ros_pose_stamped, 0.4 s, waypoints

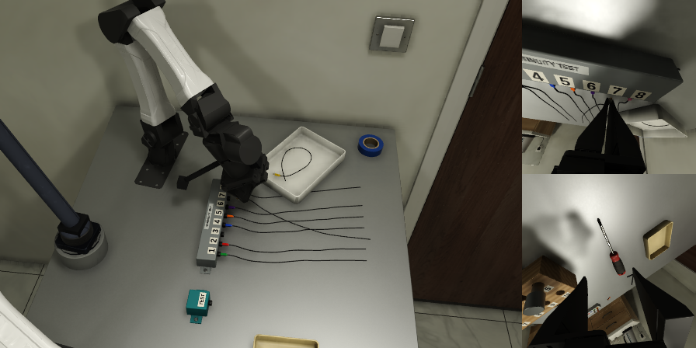R 346 -338 118, 40 28 -87, 10 93 34, 75. L 292 207 26, 50 8 -86, -15 99 0, 4. Camera 486 -525 948, -14 65 -74, 97 24 3
right_pose: {position: {x: 0.3464, y: -0.3384, z: 0.1177}, orientation: {x: 0.084, y: 0.964, z: 0.162, w: 0.193}}
right_gripper: {position: 0.0750}
left_pose: {position: {x: 0.2922, y: 0.2068, z: 0.0257}, orientation: {x: -0.073, y: 0.962, z: 0.022, w: 0.261}}
left_gripper: {position: 0.0037}

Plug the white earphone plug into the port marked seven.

left_pose: {position: {x: 0.2839, y: 0.2052, z: 0.0254}, orientation: {x: -0.069, y: 0.962, z: 0.019, w: 0.262}}
left_gripper: {position: 0.0000}
